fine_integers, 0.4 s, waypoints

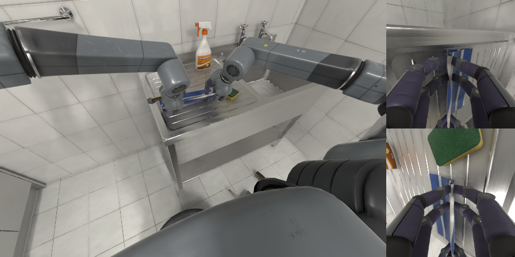R 615 -361 942, 53 -1 -85, -85 2 -53, 0, tips 22 -5 176, 22 13 175, -22 11 176, -22 -8 176. L 620 -138 941, 53 -1 -85, 85 -2 53, 0, tips 22 5 176, 22 -13 176, -22 -9 176, -22 9 176. Camera 119 -32 1400, 57 -25 -78, -41 -91 0
61530,-36087,94150,-18884,19313,-5460,0,2204,-519,17568,2211,1290,17523,-2211,1056,17581,-2211,-755,17629,61971,-13792,94122,19250,18865,5349,0,2210,541,17623,2211,-1288,17599,-2211,-884,17599,-2211,918,17617

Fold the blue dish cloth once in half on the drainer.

58965,-35954,92663,-18561,18986,-5902,0,2201,2175,15984,2211,-2490,15336,-2211,-2704,15218,-2211,2998,15192,59452,-13694,92709,18923,18511,5831,0,2209,-2241,15935,2211,2507,15331,-2211,3036,15150,-2211,-2984,15139
